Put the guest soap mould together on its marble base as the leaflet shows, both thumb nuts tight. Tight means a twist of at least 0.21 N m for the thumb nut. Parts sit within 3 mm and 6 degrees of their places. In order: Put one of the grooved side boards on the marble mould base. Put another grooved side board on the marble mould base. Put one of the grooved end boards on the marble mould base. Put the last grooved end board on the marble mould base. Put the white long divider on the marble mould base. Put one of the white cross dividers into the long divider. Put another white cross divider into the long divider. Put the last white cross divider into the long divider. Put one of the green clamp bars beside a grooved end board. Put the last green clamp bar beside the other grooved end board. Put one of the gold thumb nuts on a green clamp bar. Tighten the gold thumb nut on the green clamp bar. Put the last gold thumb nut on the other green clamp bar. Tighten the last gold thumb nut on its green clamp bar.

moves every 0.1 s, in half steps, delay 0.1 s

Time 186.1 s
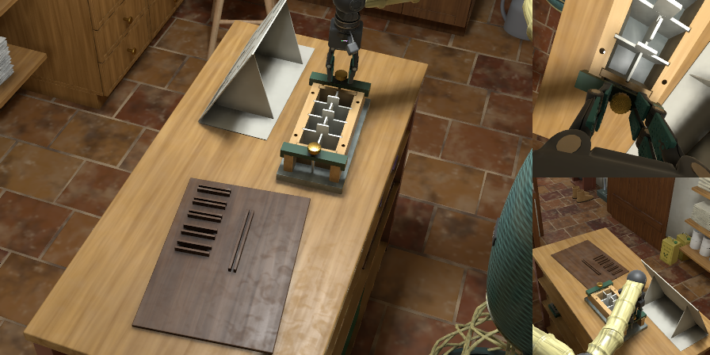C545 R557823666500600500400500505040e674769695

R500498500503394499500
R501500498500396500500
R501498498500396500500
R501498498500396500500
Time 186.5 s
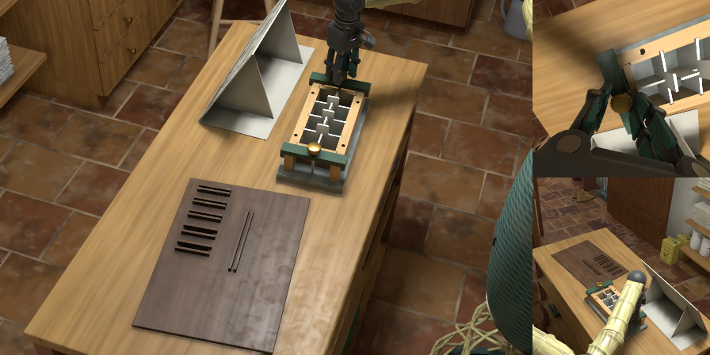C545 R557823666500600499426500433040e674770695

R499500497503398499500
R498500499503412499500
R498498499500432500500
R501498498500462500500
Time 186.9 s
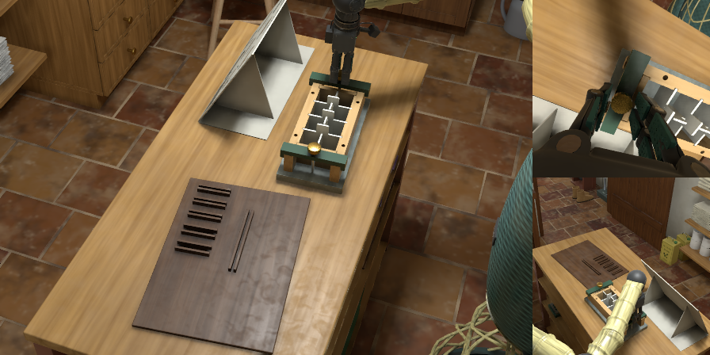C545 R557824666500600500492500400040e674770695

hold
hold
hold
R500498500500500500480
hold
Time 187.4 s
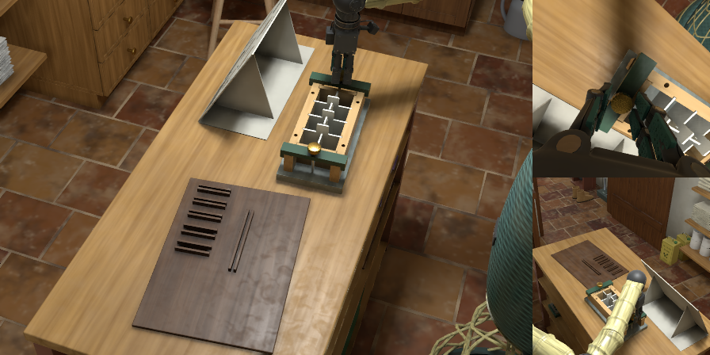C545 R557824666500600500497500400040e674770695

hold
hold
R498500499500514500500
R498500499500540500500
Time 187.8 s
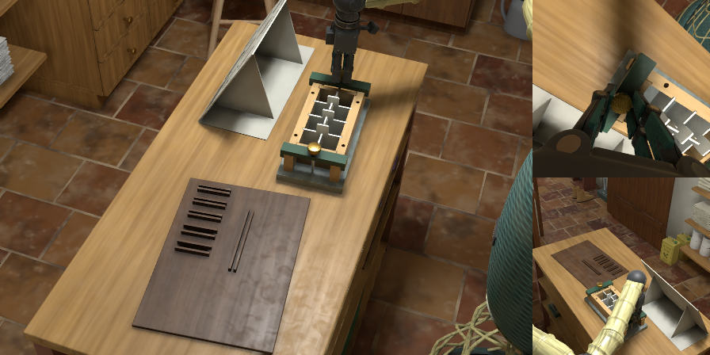C545 R557823666500600500497500400030e674770695

R498500499500566500500e502504501
R500500500500588500500
R500500500500602500500
R498498499499606502500
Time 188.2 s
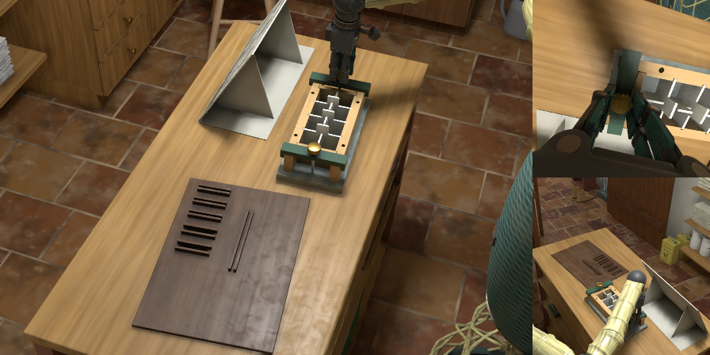C545 R557823666500600500445500416030e674770695

R498498499499604502500
R498498499499604502500e500502500
R498498499499606502500
R498498499499604502500
